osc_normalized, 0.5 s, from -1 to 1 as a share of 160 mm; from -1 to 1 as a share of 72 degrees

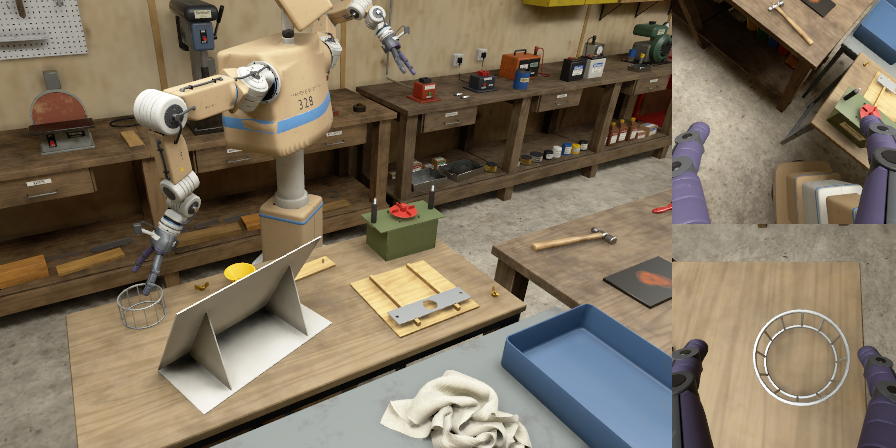R -128 -642 130, -30 -55 -78, -79 60 -12, 126, tips 0 -75 146, 0 74 147. L 291 427 498, 66 -19 -73, -2 -97 24, 126, tips 0 75 146, 0 -74 147. Base. Camera 755 -1467 924, -32 81 -49, 93 37 1

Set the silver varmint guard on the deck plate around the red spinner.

[-0.034, 0.015, -0.179, 0.032, 0.061, -0.020, -1.00, 0.000, 0.000, 0.000, 0.000, 0.000, 0.000, 0.012, -0.003, -0.002, 0.000, 0.000, 0.000, -1.00, 0.000, 0.000, 0.000, 0.000, 0.000, 0.000, 0.000, 0.000, 0.000]
